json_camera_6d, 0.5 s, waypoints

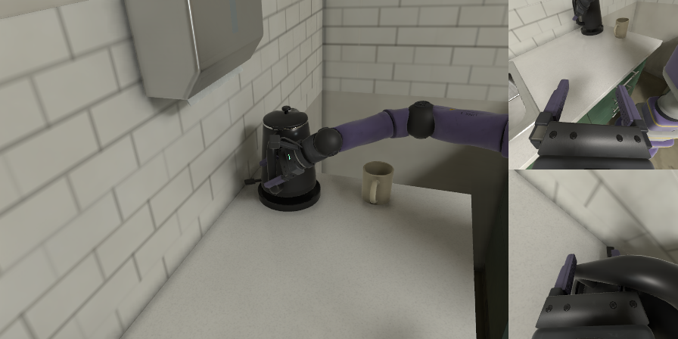R 33 9 1004, -77 41 50, -19 -88 42, 50. L 401 198 486, -39 -22 89, 92 -5 39, 68. Camera 649, -8 -86 -50
{"right": {"position": [0.033, 0.009, 1.004], "rotation": [-0.613, -0.228, -0.756, -0.195, -0.884, 0.425], "gripper": 0.050}, "left": {"position": [0.401, 0.198, 0.486], "rotation": [0.046, -0.974, -0.220, 0.919, -0.045, 0.393], "gripper": 0.068}}

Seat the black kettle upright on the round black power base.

{"right": {"position": [0.034, 0.017, 1.007], "rotation": [-0.621, -0.196, -0.759, -0.206, -0.894, 0.399], "gripper": 0.044}, "left": {"position": [0.401, 0.198, 0.486], "rotation": [0.048, -0.974, -0.221, 0.918, -0.044, 0.393], "gripper": 0.068}}
